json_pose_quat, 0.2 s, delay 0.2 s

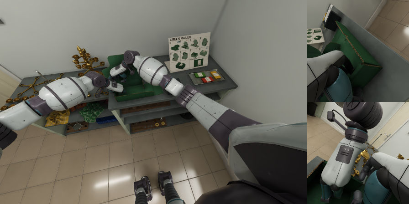R 787 110 99, 10 12 -99, 13 98 13, 16, tips 24 33 133, 25 84 135, 8 54 93. L 750 144 23, 42 20 -88, 2 97 23, 13, tips 24 -35 133, 26 -81 135, 8 -55 93. Base. Camera 145 -17 693, 54 -13 -83, -24 -97 0
{"right": {"position": [0.787, 0.110, 0.099], "rotation": [0.047, 0.067, 0.995, 0.061], "gripper": 0.016, "thumb": [0.024, 0.033, 0.133], "index": [0.025, 0.084, 0.135], "middle": [0.008, 0.054, 0.093]}, "left": {"position": [0.750, 0.144, 0.023], "rotation": [0.214, 0.036, 0.970, 0.110], "gripper": 0.013, "thumb": [0.024, -0.035, 0.133], "index": [0.026, -0.081, 0.135], "middle": [0.008, -0.055, 0.093]}, "base": [0.000, 0.000, 0.000]}

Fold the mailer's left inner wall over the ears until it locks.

{"right": {"position": [0.786, 0.081, 0.109], "rotation": [0.047, 0.058, 0.995, 0.061], "thumb": [0.024, 0.032, 0.133], "index": [0.025, 0.084, 0.136]}, "left": {"position": [0.763, 0.172, 0.025], "rotation": [0.203, 0.016, 0.975, 0.089], "gripper": 0.012, "middle": [0.009, -0.054, 0.093]}}
